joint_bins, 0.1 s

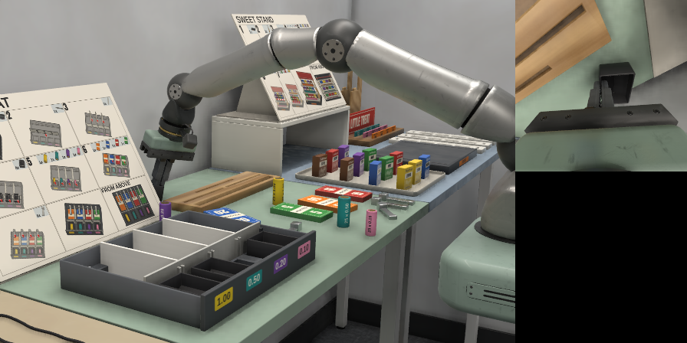R joints -10 60 -10 54 13 49 25, 797 85 33, 30 5 -95, 40 90 18, 2. Torso joints 448. Base. Camera -153 1290 415, 49 -84 -22, -86 -50 2

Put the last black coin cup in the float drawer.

127 123 127 129 126 133 128 0 128 128 128 128
